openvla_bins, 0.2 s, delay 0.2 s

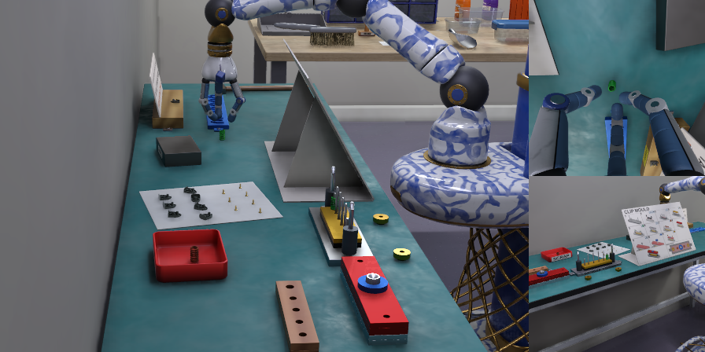R -112 -152 2076, -3 94 34, -90 -17 40, 22, tips 0 -34 147, 11 6 146, -10 6 146. Base. Camera 623, 2 -94 -34

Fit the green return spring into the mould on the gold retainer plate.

127 140 132 128 128 128 40 128 128 128 128 128 128 128 128 128 128 128 128
